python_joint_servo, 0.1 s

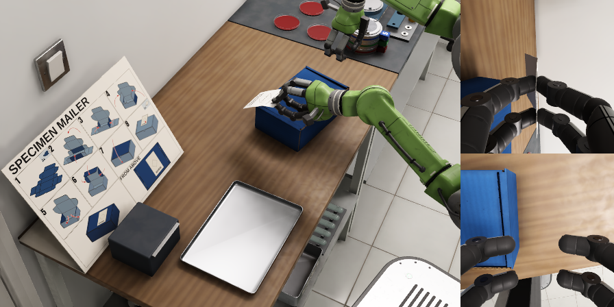R joints -11 -9 77 39 131 133 -130, 529 -117 145, 3 1 -100, 3 -100 -1, 36, tips 19 -26 131, 18 26 130, -18 26 130, -18 -26 130. L joints -14 -30 17 117 137 49 17, 526 166 167, 92 11 -37, 37 2 93, 0, tips 18 4 146, 18 -7 146, -18 -5 145, -18 5 145. Torso joints 802. Base. Camera -101 1090 1129, 45 -52 -72, -76 -65 0
right.servo_j([-0.187, -0.149, 1.339, 0.674, 2.289, 2.314, -2.261])
right.gripper.move(0.036)
right.move_thumb(0.019, -0.026, 0.131)
right.move_index(0.018, 0.026, 0.130)
right.move_middle(-0.018, 0.026, 0.130)
right.move_ring(-0.018, -0.026, 0.130)
left.servo_j([-0.250, -0.516, 0.293, 2.043, 2.396, 0.847, 0.305])
left.gripper.move(0.000)
left.move_thumb(0.018, 0.004, 0.146)
left.move_index(0.018, -0.007, 0.146)
left.move_middle(-0.018, -0.005, 0.145)
left.move_ring(-0.018, 0.005, 0.145)
torso.move(0.802)
base.move(0.000, 0.000, 0.000)

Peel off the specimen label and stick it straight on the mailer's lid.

right.servo_j([-0.194, -0.146, 1.339, 0.672, 2.285, 2.315, -2.256])
left.servo_j([-0.239, -0.519, 0.293, 2.045, 2.414, 0.838, 0.295])
left.move_thumb(0.018, -0.018, 0.133)
left.move_index(0.018, 0.023, 0.127)
left.move_middle(-0.018, 0.023, 0.127)
left.move_ring(-0.018, -0.022, 0.128)
base.move(0.000, -0.006, -0.004)
